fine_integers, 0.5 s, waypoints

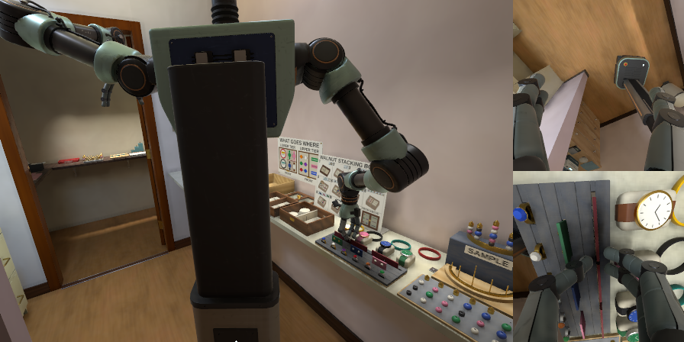R 273 -408 48, 4 -6 -100, 55 -83 7, 13, tips 0 -16 146, 12 15 147, -12 15 147. L 385 488 613, 0 0 -100, 0 -100 0, 126, tips 0 75 145, 12 -74 147, -12 -74 147. Base. Camera -601 -89 569, 96 5 -26, 4 -100 -5
27310,-40797,4774,29469,8871,272,1319,0,-1575,14556,1151,1454,14678,-1152,1454,14678,38458,48780,61254,31411,3,-18,12610,0,7514,14544,1152,-7410,14652,-1152,-7410,14652,0,0,0

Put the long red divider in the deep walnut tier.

27250,-40803,3738,29449,8877,271,1135,0,-1373,14558,1151,1209,14676,-1152,1209,14676,38449,48774,61254,31413,3,-3,12610,0,7516,14544,1152,-7410,14652,-1151,-7410,14652,0,-2,1
